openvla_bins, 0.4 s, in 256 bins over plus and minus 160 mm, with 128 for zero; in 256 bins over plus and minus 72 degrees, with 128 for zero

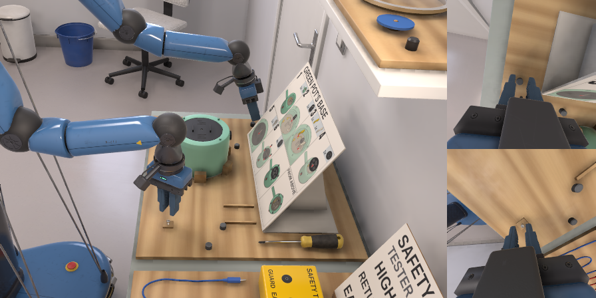R -131 139 1155, -7 80 59, 89 31 -32, 18. L 101 -113 1543, 27 76 59, 5 60 -80, 25. Base. Camera 870, 7 -80 -59

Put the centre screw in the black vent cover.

127 131 126 128 128 129 50 128 128 128 128 128 128 67 128 128 128
